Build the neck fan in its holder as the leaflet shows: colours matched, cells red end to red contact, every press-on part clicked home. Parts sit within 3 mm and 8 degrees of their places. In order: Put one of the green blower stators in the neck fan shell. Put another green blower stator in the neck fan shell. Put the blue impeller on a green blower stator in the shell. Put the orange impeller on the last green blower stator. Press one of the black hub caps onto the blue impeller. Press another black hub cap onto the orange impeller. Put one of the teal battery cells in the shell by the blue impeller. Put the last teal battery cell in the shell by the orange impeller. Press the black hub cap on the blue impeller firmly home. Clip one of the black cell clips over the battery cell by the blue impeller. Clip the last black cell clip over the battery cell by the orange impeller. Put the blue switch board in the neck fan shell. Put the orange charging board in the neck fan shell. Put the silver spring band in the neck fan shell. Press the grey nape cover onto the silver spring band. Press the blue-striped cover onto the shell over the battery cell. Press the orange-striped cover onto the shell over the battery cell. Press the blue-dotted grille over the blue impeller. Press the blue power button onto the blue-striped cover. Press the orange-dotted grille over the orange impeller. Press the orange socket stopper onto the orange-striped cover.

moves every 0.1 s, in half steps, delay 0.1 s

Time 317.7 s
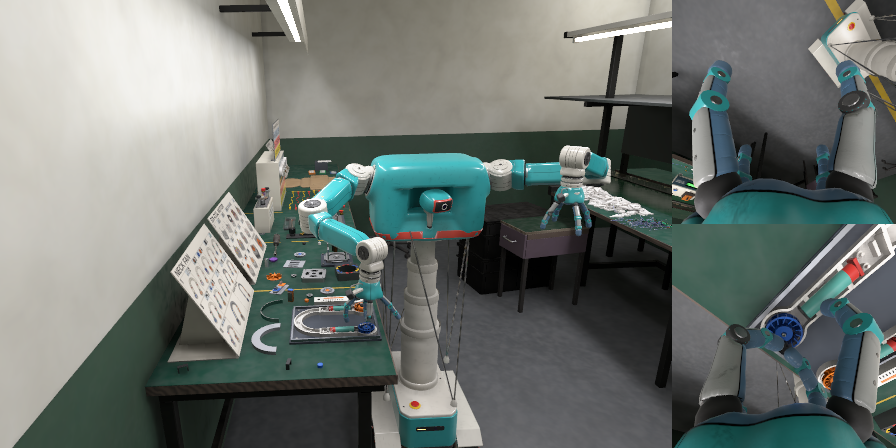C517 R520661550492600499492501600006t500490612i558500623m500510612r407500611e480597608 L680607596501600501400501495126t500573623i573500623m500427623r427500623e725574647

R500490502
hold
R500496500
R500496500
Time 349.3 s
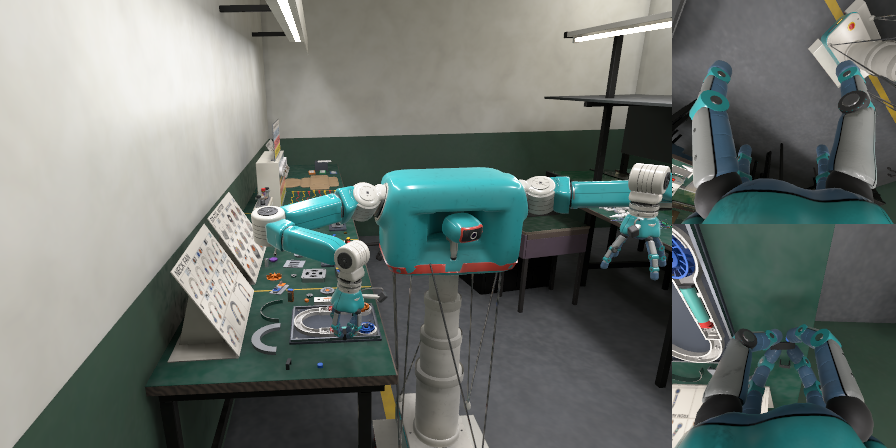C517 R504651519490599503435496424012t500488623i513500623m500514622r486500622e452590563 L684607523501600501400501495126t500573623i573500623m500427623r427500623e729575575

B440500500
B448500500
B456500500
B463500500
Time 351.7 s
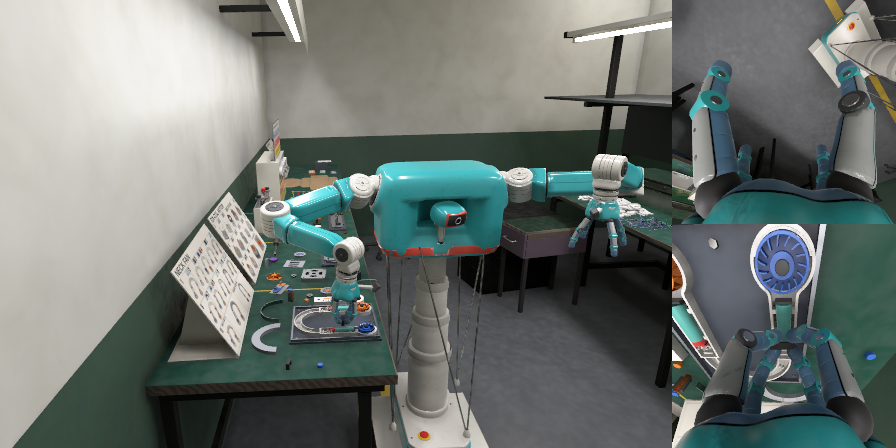C517 R503661548491600504433497426012t500488623i513500622m500514622r486500622e452595592 L682607554501600501400501495126t500573623i573500623m500427623r427500623e727575605

hold
hold
hold
hold
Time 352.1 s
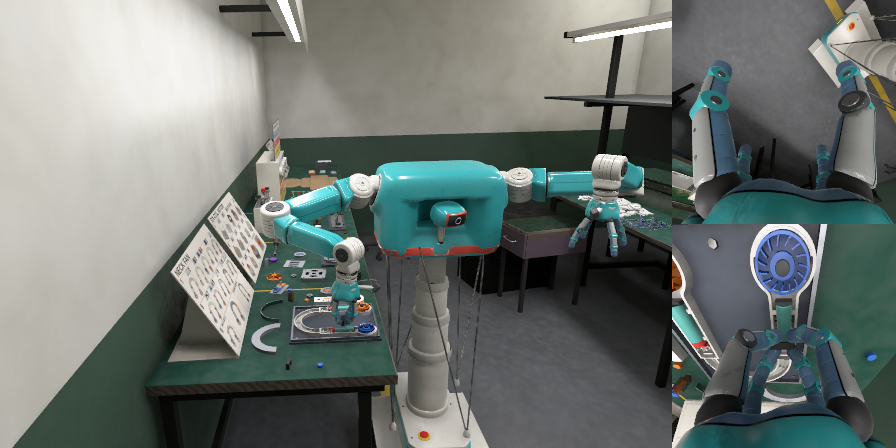C517 R503661548491600504433497426012t500488623i513500622m500514622r486500622e452596592 L682607554501600501400501495126t500573623i573500623m500427623r427500623e727575605

hold
R500496502
R500496504
hold
hold
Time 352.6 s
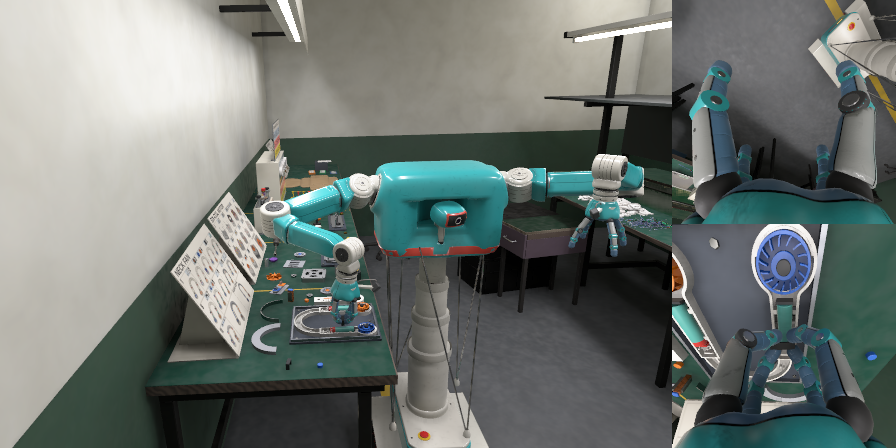C517 R503661549491600503433497426012t500488623i513500622m500514622r486500622e452595592 L682607554501600501400501495126t500573623i573500623m500427623r427500623e727575605

hold
R500504500508500501500
R500510498516500502500
R500514496518500502500
R500514496516500502500
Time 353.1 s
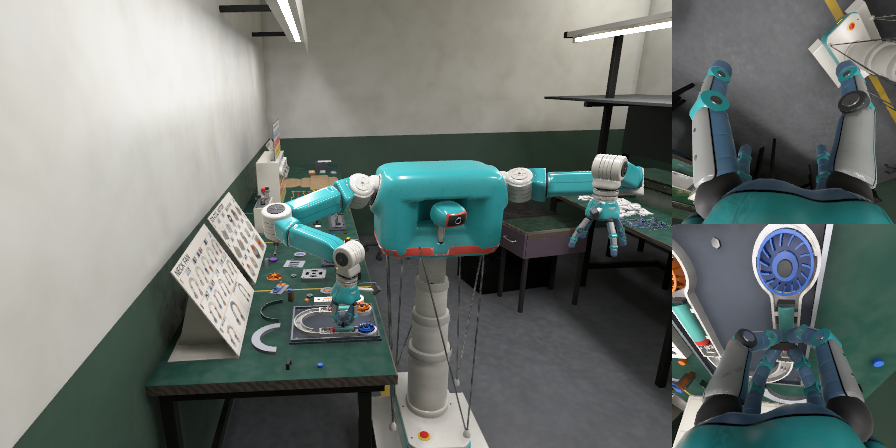C517 R503663548490599513433503426012t500488623i513500622m500514622r486500622e454598589 L682607554501600501400501495126t500573623i573500623m500427623r427500623e727575605

R500510498510500501500
R500508500
hold
R500500500
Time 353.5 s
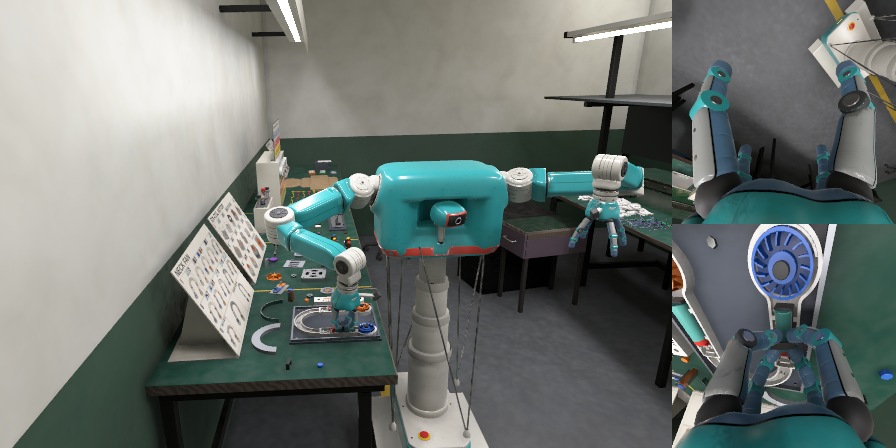C517 R503665548490598517433506426012t500488623i513500622m500514622r486500622e456599588 L682607554501600501400501495126t500573623i573500623m500427623r427500623e727575605

hold
R500498498498500500500
R500498502492500499500
R499500506486500499500
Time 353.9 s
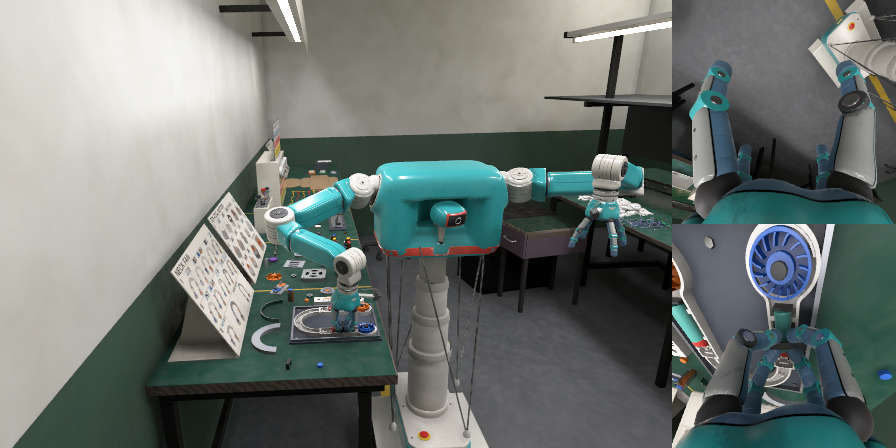C517 R503665547490598515433504426012t500488622i513500622m500514622r486500622e455599588 L682607554501600501400501495126t500573623i573500623m500427623r427500623e727575605

R499502508482500500500
R499502506482500500500
R500502504488500499500
R498504504
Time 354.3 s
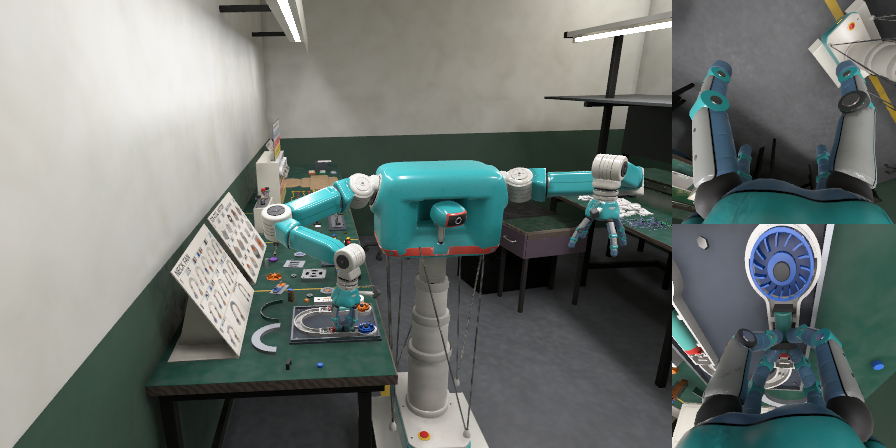C517 R503665548491599503433496426012t500488622i513500622m500514622r486500622e452598592 L682607554501600501400501495126t500573623i573500623m500427623r427500623e727575605

hold
hold
R500500502t500502500i497500499m500496499r503500499
Rt500501500i499500500m500499500r501500500
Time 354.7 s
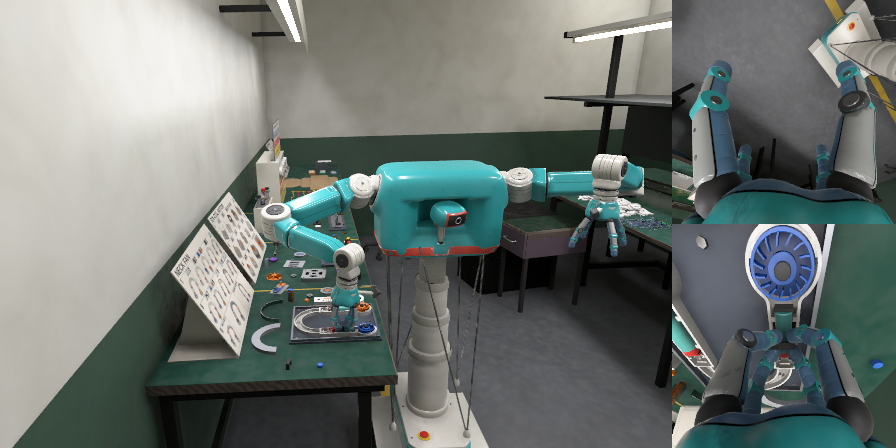C517 R503665548491600503433496426013t500488622i513500622m500514622r486500623e452598592 L682607554501600501400501495126t500573623i573500623m500427623r427500623e727575605

Rt500499500i501500500m500501500r499500500
R500498500t500497500i503500500m500503500r498500500
R500496500t500497499m500503499r497500499
R500490502i503500500
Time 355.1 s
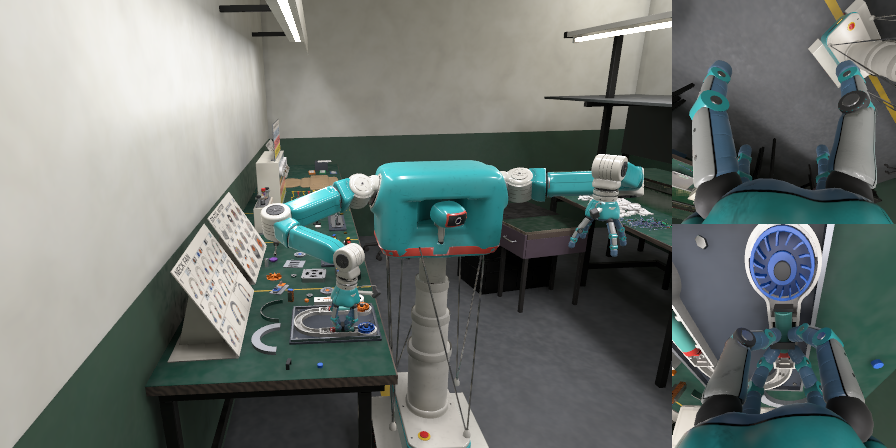C517 R503665548490599503433496426018t500485623i516500622m500517622r483500623e452598592 L682607554501600501400501495126t500573623i573500623m500427623r427500623e727575605

R500476502500500498500
R500466502498500496500t500498500i501500500
R498464502497500492500t500497501m500500501r499500501
R500470502495500487500i501500501m500501501
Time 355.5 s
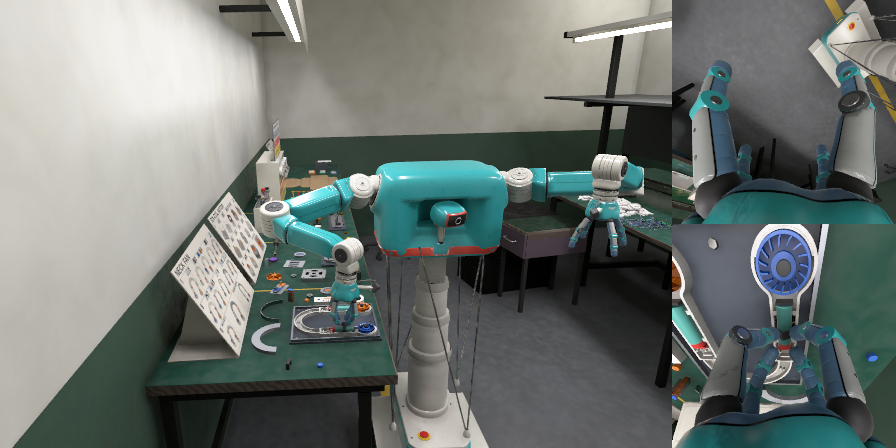C517 R503659548495600502433498426022t500483622i517500622m500518622r481500623e451594594 L682607554501600501400501495126t500573623i573500623m500427623r427500623e727575605

R500478502497500490500t500498501
R500486502499500494500
Ri501500500
R500496500498500498500
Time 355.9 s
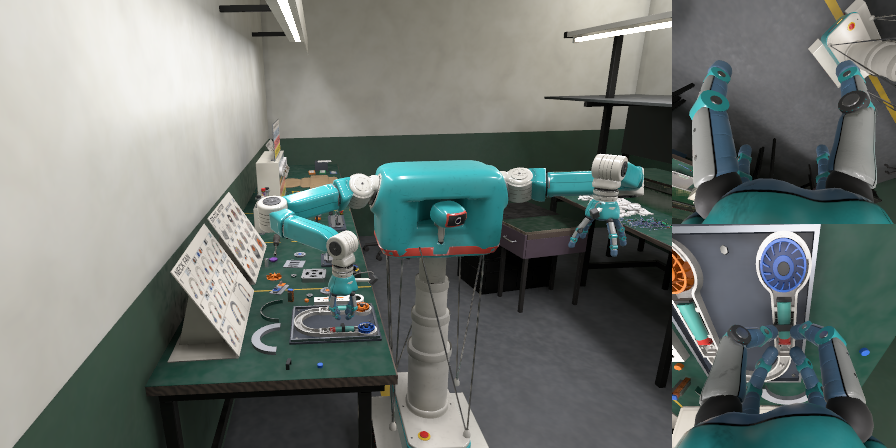C517 R503657548499600500433500426024t500482623i519500623m500519623r481500623e449592596 L682607554501600501400501495126t500573623i573500623m500427623r427500623e727575605

hold
R500496502
hold
hold
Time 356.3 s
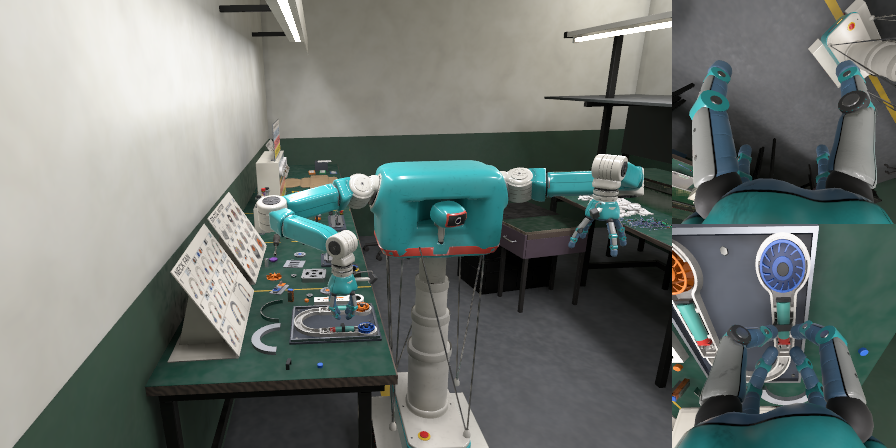C517 R503657548500600500433500426024t500481623i519500623m500519623r481500623e449592596 L682607554501600501400501495126t500573623i573500623m500427623r427500623e727575605

hold
R498502502t500505500i495500500m500496500r505500500
R498506502
R498508502t500505500i495500500m500496500r505500500
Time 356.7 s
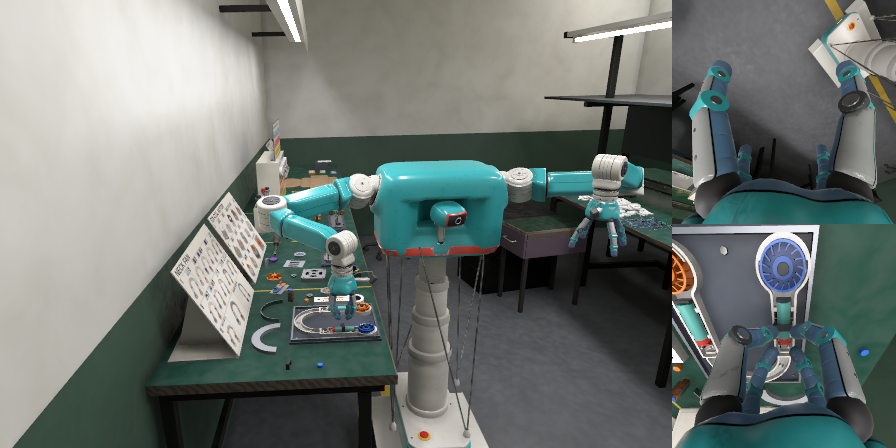C517 R503657549500600500433500426018t500485623i516500623m500516623r484500623e449592597 L682607554501600501400501495126t500573623i573500623m500427623r427500623e727575605

R500506500t500505500i494500500m500496500r506500500
R500506500t500505500i495500500m500496500r506500500
R500506502t500505500i494500500m500495500r506500500
R498508502t500505500i494500500m500495500r506500500
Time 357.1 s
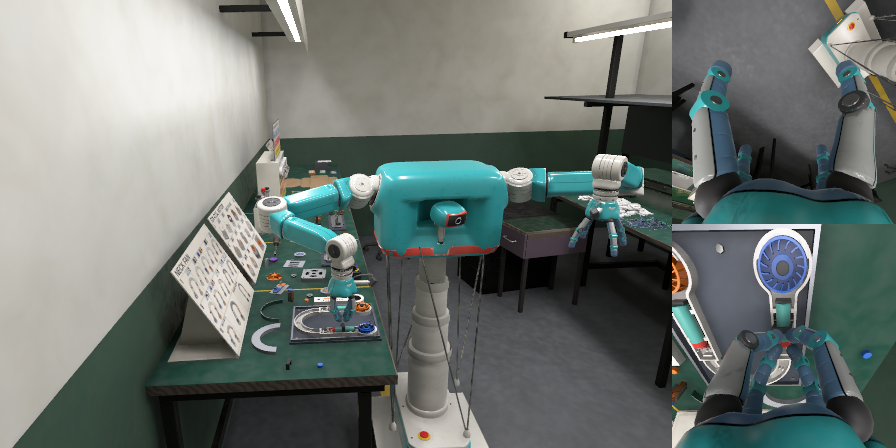C517 R502659548500600500433500426008t500491623i511500624m500512623r490500624e449593597 L682607554501600501400501495126t500573623i573500623m500427623r427500623e727575605

R500508502t500505500i494500500m500495500r506500500
R500506500t500505500i494500499m500495500r506500499
R500506500t500505499i494500499m500495500
R500506502m500494499
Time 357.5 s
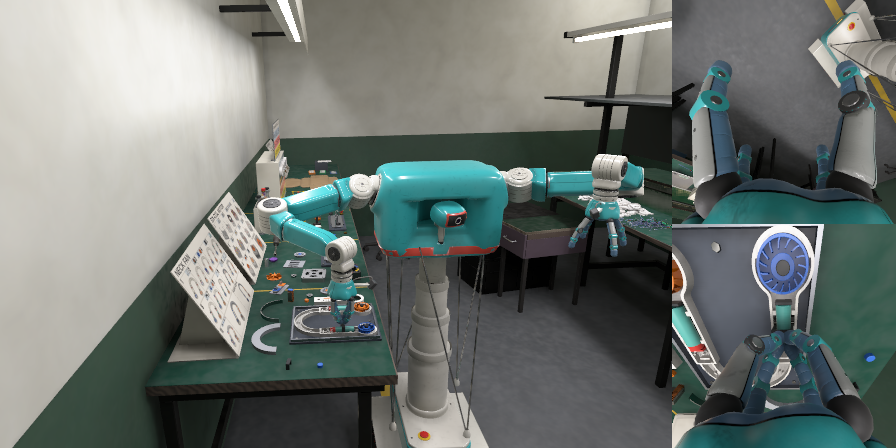C517 R502661548500600500433500426002t500493625i508500625m500509624r492500625e449594597 L682607554501600501400501495126t500573623i573500623m500427623r427500623e727575605

R500506502t500507496i491500495m500493496r510500495
R500508502i490500495m500493496
R500508502r510500495
R500506502
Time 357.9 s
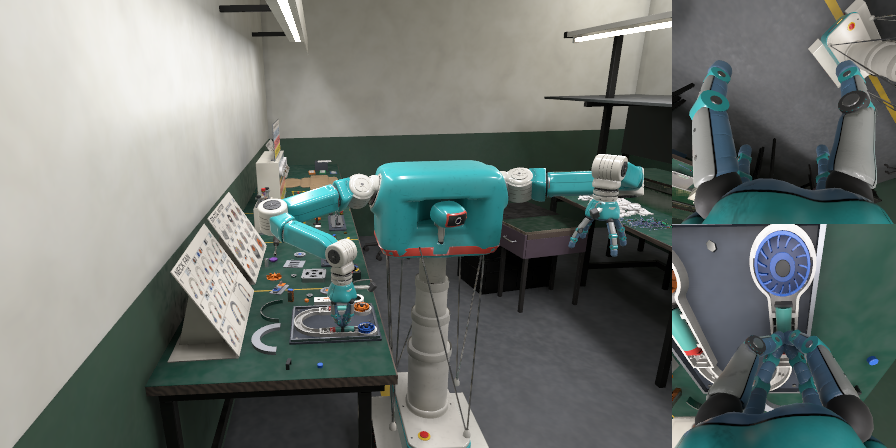C517 R502663549500600500433500426000t500494624i507500625m500507624r493500625e449595597 L682607554501600501400501495126t500573623i573500623m500427623r427500623e727575605

R500504500
hold
Ri492500496
hold
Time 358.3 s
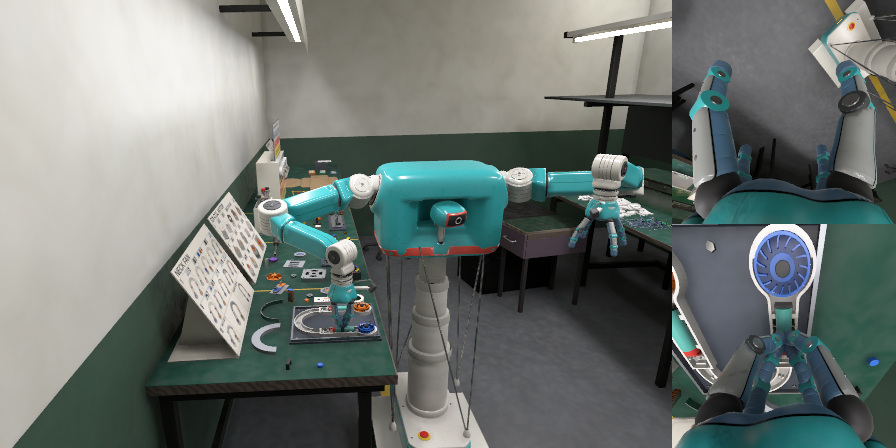C517 R502663548500600500433500426000t500494624i507500625m500507624r493500625e449595596 L682607554501600501400501495126t500573623i573500623m500427623r427500623e727575605

Rr509500496
R500506502t500506497
R500512502
R498518502r508500496
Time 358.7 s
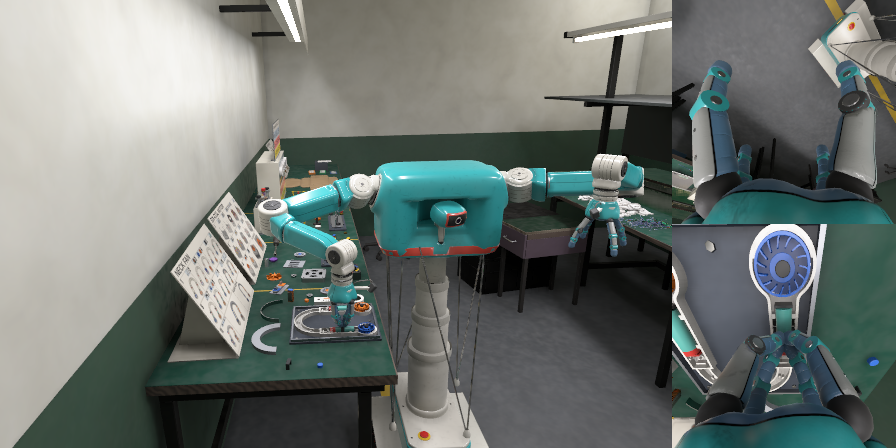C517 R503664548500600499433499426001t500494624i507500625m500507624r493500625e449595597 L682607554501600501400501495126t500573623i573500623m500427623r427500623e727575605

R498524502i493500496
R498526500t500505497
R498530500i493500496
R498532500t500511493i484500490m500486491r516500490
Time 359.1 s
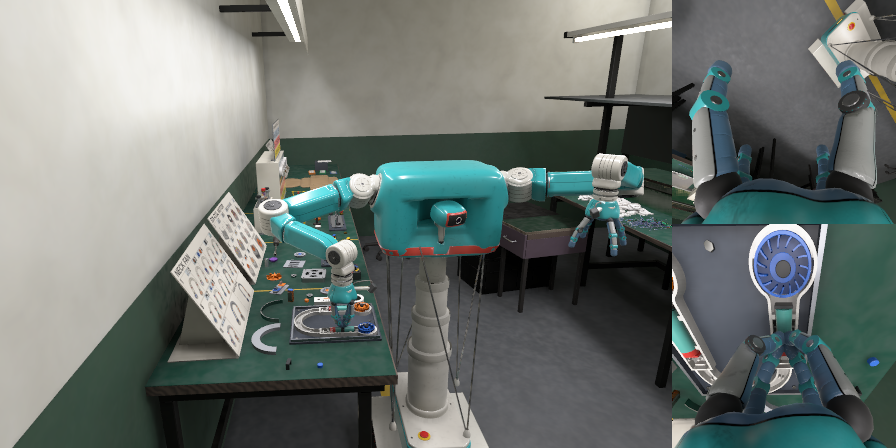C517 R502664549500600499433499426000t500494624i507500624m500507624r493500624e449596596 L682607554500600501400501495126t500573623i573500623m500427623r427500623e727575605

Rt500517489i476500483m500477484r525500483
Rt500519487i473500480m500476482r528500480
Ri474500482
R498528502r527500482
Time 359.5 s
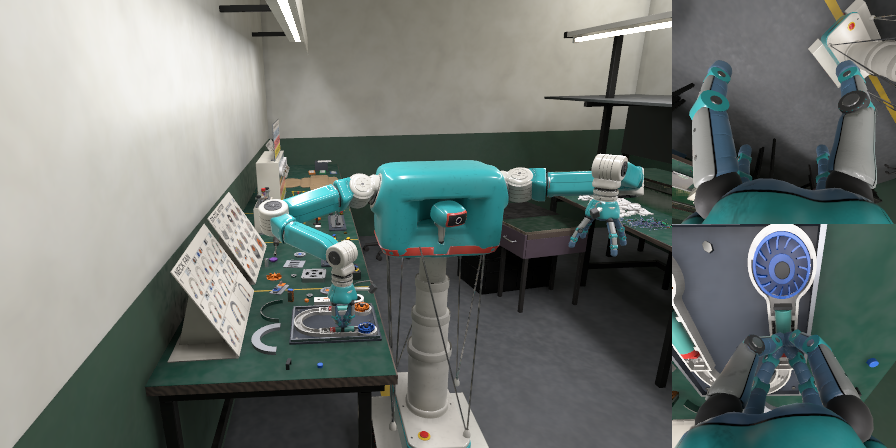C517 R503664548500600499433499426000t500495623i506500623m500506622r494500623e449596596 L682607554500600501400501495126t500573623i573500623m500427623r427500623e727575605

R498520502
R498514502t500519488i473500481
R498508502r527500481
R498504502t500519488i473500481
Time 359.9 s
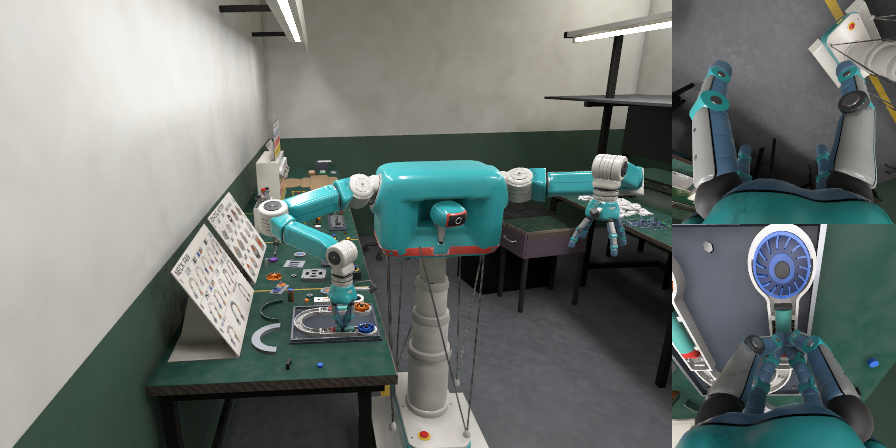C517 R503664548500600499433500426000t500495623i506500624m500506623r494500624e449596596 L682607554501600501400501495126t500573623i573500623m500427623r427500623e727575605

R498502502
hold
hold
R498496502t500516489i477500483m500480485r524500483
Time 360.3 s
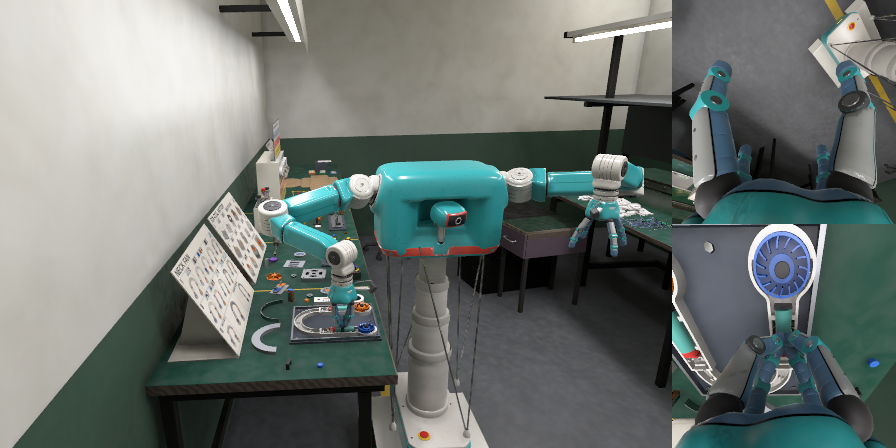C517 R503664548500600500433500426000t500495624i506500624m500506623r494500624e449596596 L682607554501600501400501495126t500573623i573500623m500427623r427500623e727575605

R498482502t500504495i491500492m500493493r509500492
R494446497t500490499i509500498m500509499r491500498
R491418491500506500500t500485500i515500500m500515501r485500500
R478434478500530500500r486500501
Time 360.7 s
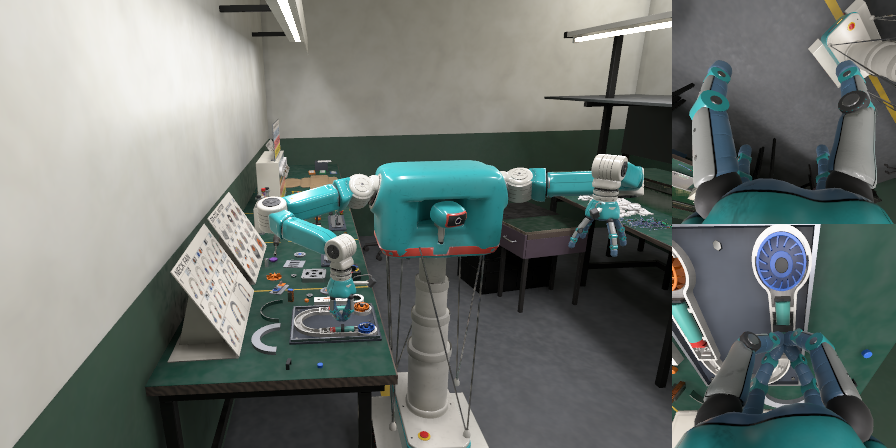C517 R501652547500600499430500429017t500484623i514500622m500515622r486500622e448591597 L682607554501600501400501495126t500573623i573500623m500427623r427500623e727575605

R463468462500554500500
R454490451500564500500
R453494447500568500500
R453496447500568500500
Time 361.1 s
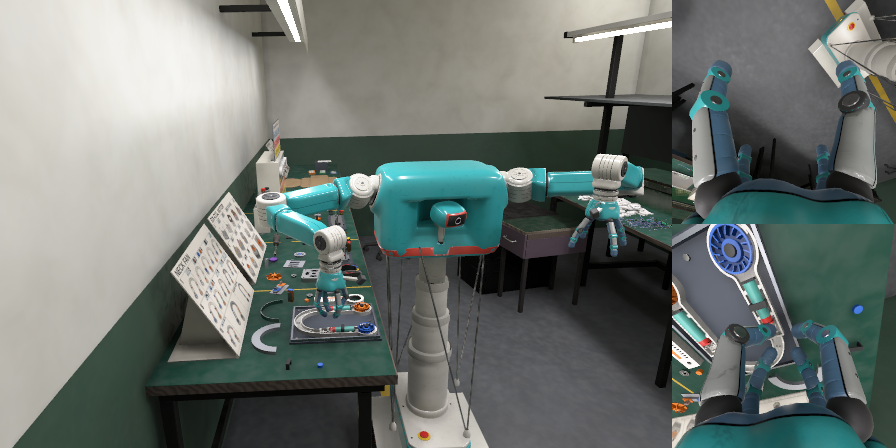C517 R492650538500600500407500464028t500479623i521500624m500521623r479500623e449589596 L682607554501600501400501495126t500573623i573500623m500427623r427500623e727575605

R451498447498568500500
R449498447498568500500
R451496447500568500500
R451496447500566502500
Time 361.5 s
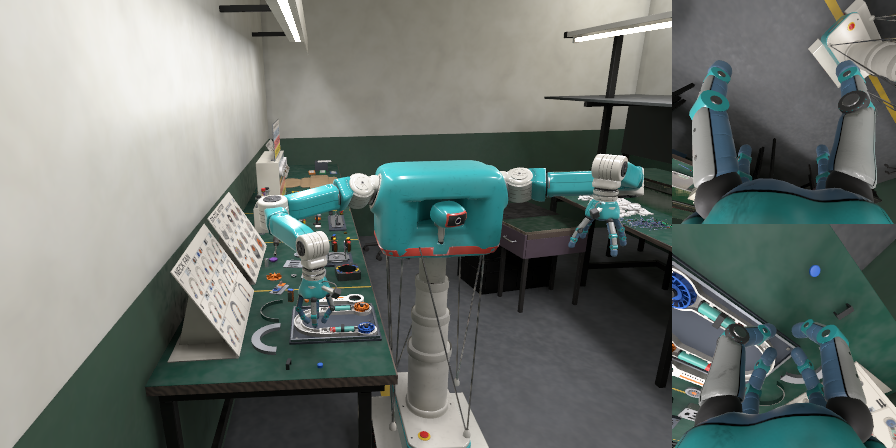C517 R481650526501600501401500514029t500479623i521500624m500521623r479500623e451591592 L682607554501600501400501495126t500573623i573500623m500427623r427500623e727575605

R451498447500566502500
R451498449498566500500
R451500449498566500500
R456510454498558500500
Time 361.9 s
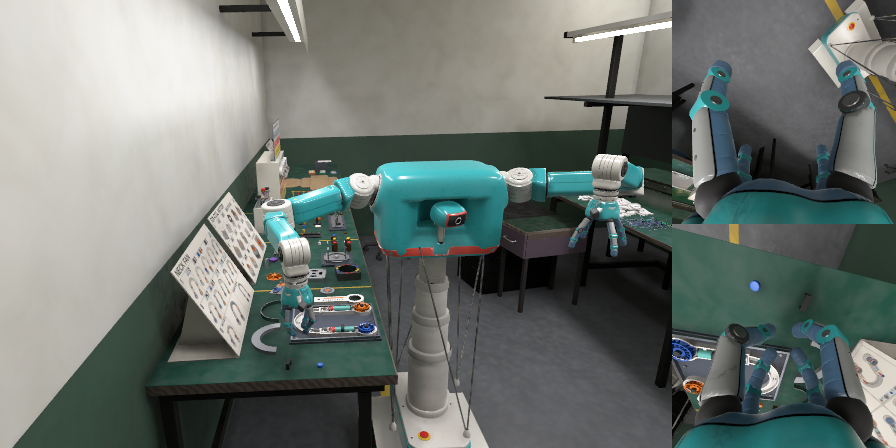C517 R471651515500600500420500560029t500479623i521500624m500521623r479500623e455593586 L682607554501600501400501495126t500573623i573500623m500427623r427500623e727575605

R465524465500546502500
R480534480500526502500
R495536493
R500526500498502500500
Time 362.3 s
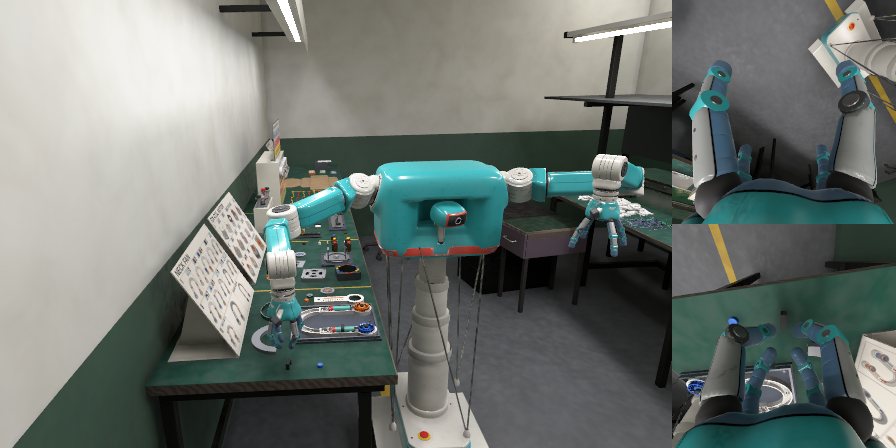C517 R466658510500600501435499576029t500479623i521500624m500521623r479500623e459596582 L682607554501600501400501495126t500573623i573500623m500427623r427500623e727575605

R500514502
R500506502
R500504502
hold
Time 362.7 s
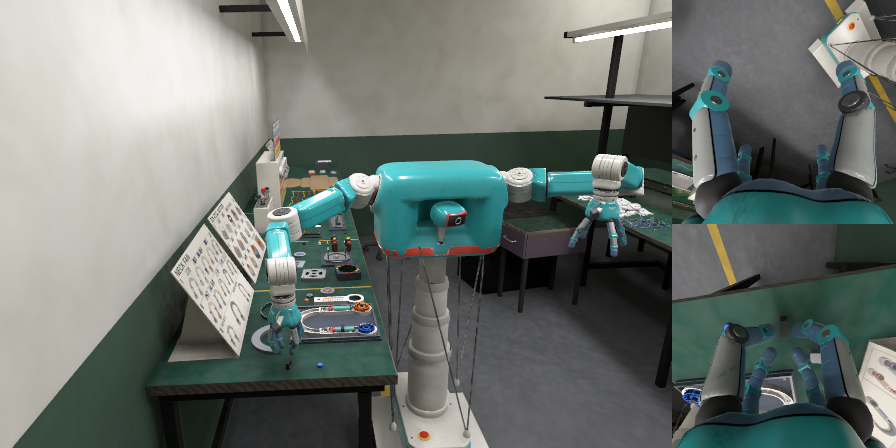C517 R466660510500600500436500577029t500479623i521500624m500521623r479500623e460598582 L682607554501600501400501495126t500573623i573500623m500427623r427500623e727575605

hold
hold
R502504504
R501512506
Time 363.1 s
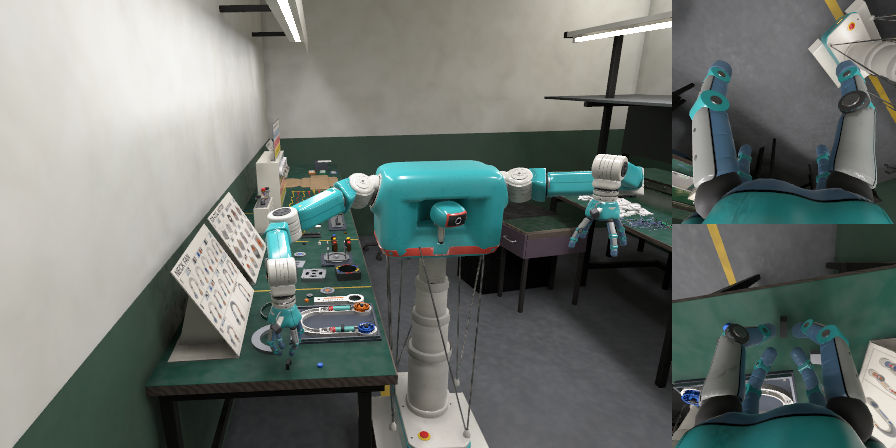C517 R466661510500600500436500577029t500479623i521500624m500521623r479500623e459598582 L682607554501600501400501495126t500573623i573500623m500427623r427500623e727575605

R501522506
R501528506500502500500
R501530506
R500524504
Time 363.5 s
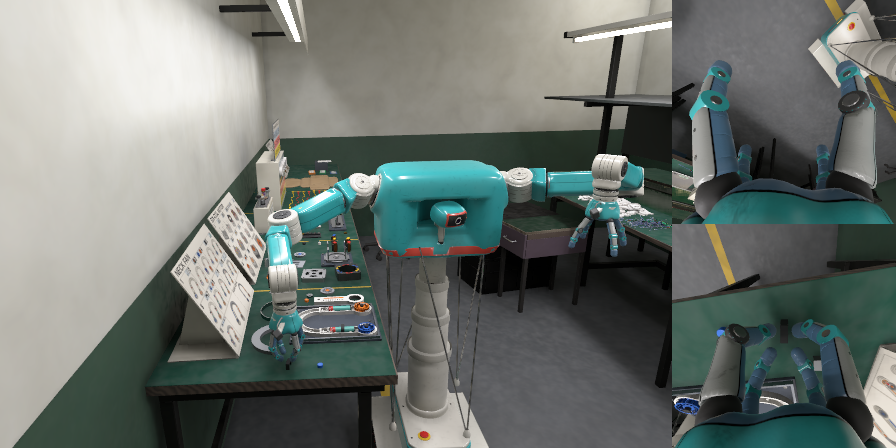C517 R466667511500600500436500577029t500479623i521500624m500521623r479500623e460601583 L682607554501600501400501495126t500573623i573500623m500427623r427500623e727575605

R500516500
R500510500
R500504502
hold
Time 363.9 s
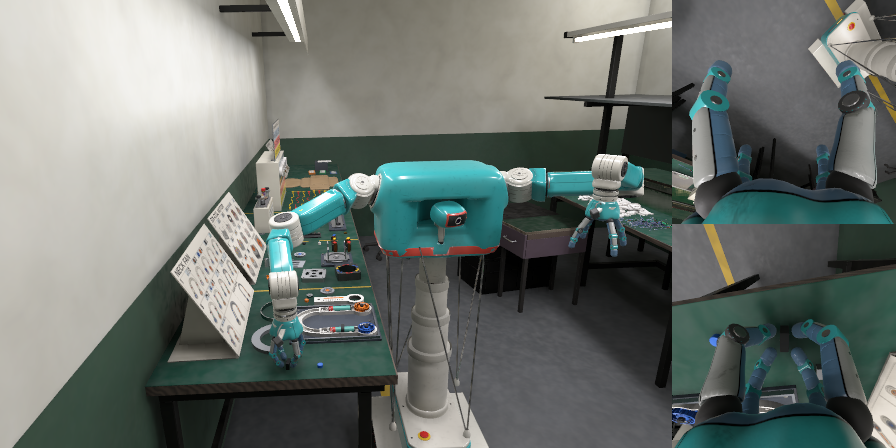C517 R466670511500600500436500577029t500479623i521500624m500521623r479500623e460602583 L682607554501600501400501495126t500573623i573500623m500427623r427500623e727575605

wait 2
Rt500505500i494500500m500495500r506500500
hold
Rt500506500i494500500m500494500r506500500
Rt500506500i494500500m500494500r506500500
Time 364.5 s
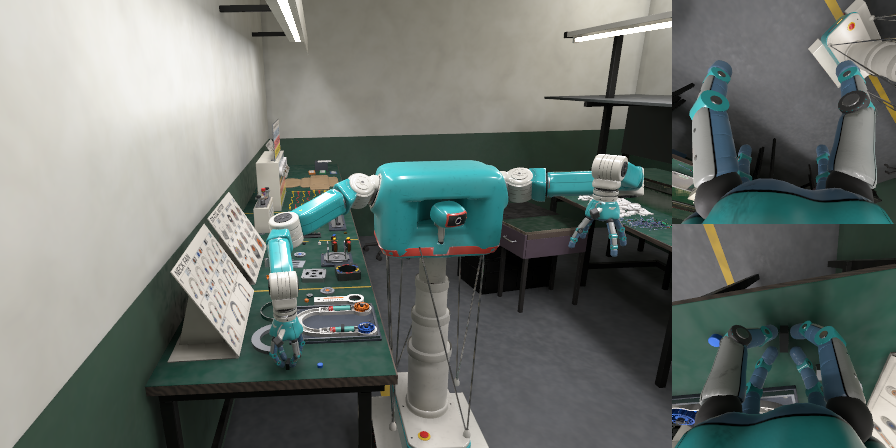C517 R466670511500600500436500577021t500483623i517500624m500518623r483500624e460602583 L682607554501600501400501495126t500573623i573500623m500427623r427500623e727575605

Rt500505500i494500500m500494500r506500500
Rt500501499i497500499m500498499r503500499
Rt500504497i492500495m500493496r507500496
Rt500507496i489500494m500490494r509500494
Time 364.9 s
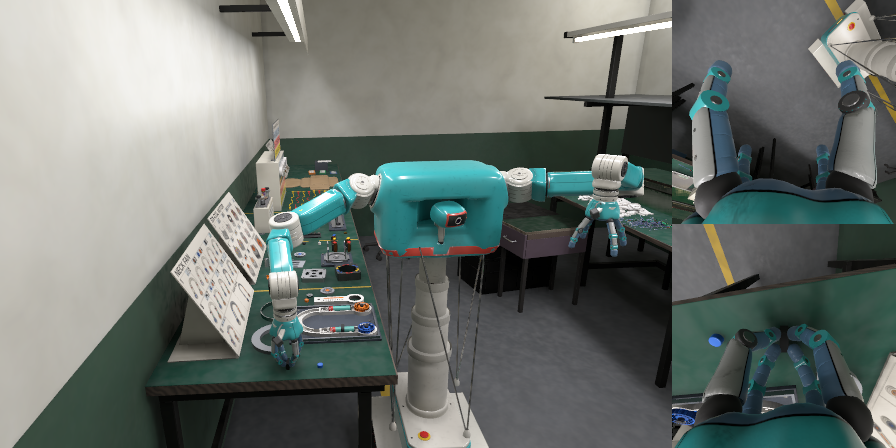C517 R466670511500600500436500577016t500485624i514500625m500515624r486500624e460602583 L682607554501600501400501495126t500573623i573500623m500427623r427500623e727575605

Ri490500495m500491496r509500495
Ri491500496r508500496
hold
hold
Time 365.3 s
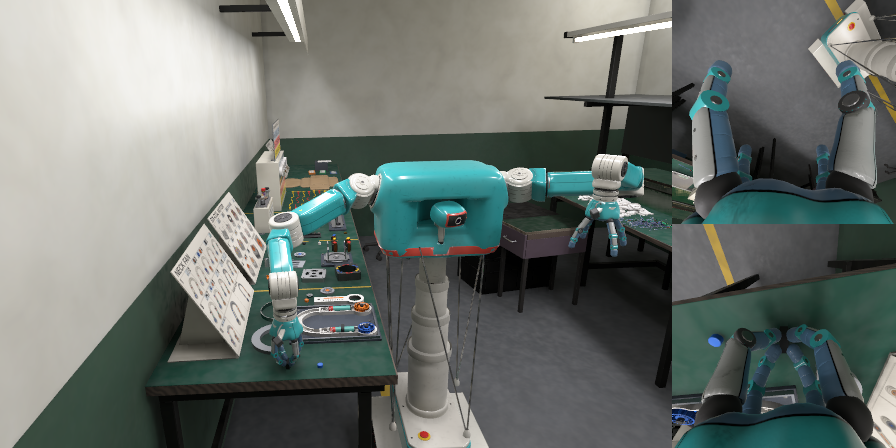C517 R466670511500600500436500577014t500487623i513500623m500514623r487500623e460602583 L682607554501600501400501495126t500573623i573500623m500427623r427500623e727575605

R500490500
R500478502
R500444502
R503414506
